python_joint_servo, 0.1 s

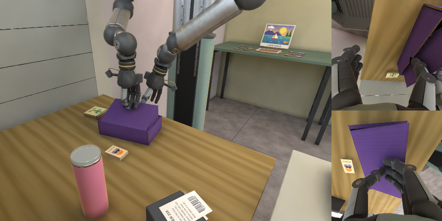R joints -6 11 -24 89 -38 -76 -119, 337 -108 109, 1 0 -100, -100 -3 -1, 0, tips 0 -12 144, 23 1 145, 0 3 145, -23 1 145. L joints 39 8 -120 82 -18 -39 -36, 219 -89 73, 10 -34 -94, 99 5 9, 119, tips 0 69 145, 23 -68 147, 0 -68 147, -23 -68 147. Torso joints 863. Base. Camera 986 283 464, -84 -31 -45, -35 94 2
right.servo_j([-0.107, 0.199, -0.419, 1.561, -0.669, -1.327, -2.078])
right.gripper.move(0.000)
right.move_thumb(0.000, -0.012, 0.144)
right.move_index(0.023, 0.001, 0.145)
right.move_middle(0.000, 0.003, 0.145)
right.move_ring(-0.023, 0.001, 0.145)
left.servo_j([0.689, 0.132, -2.096, 1.427, -0.316, -0.689, -0.636])
left.gripper.move(0.119)
left.move_thumb(0.000, 0.069, 0.145)
left.move_index(0.023, -0.068, 0.147)
left.move_middle(0.000, -0.068, 0.147)
left.move_ring(-0.023, -0.068, 0.147)
torso.move(0.863)
base.move(0.000, 0.000, 0.000)

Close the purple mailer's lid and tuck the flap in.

right.servo_j([-0.101, 0.216, -0.449, 1.541, -0.647, -1.300, -2.069])
right.gripper.move(0.001)
right.move_thumb(0.000, -0.010, 0.143)
right.move_index(0.023, 0.003, 0.146)
right.move_middle(0.000, 0.006, 0.146)
right.move_ring(-0.023, 0.003, 0.145)
left.servo_j([0.690, 0.132, -2.099, 1.431, -0.306, -0.701, -0.639])
left.gripper.move(0.109)
left.move_thumb(0.000, 0.063, 0.145)
left.move_index(0.023, -0.060, 0.147)
left.move_middle(0.000, -0.061, 0.147)
left.move_ring(-0.023, -0.061, 0.147)
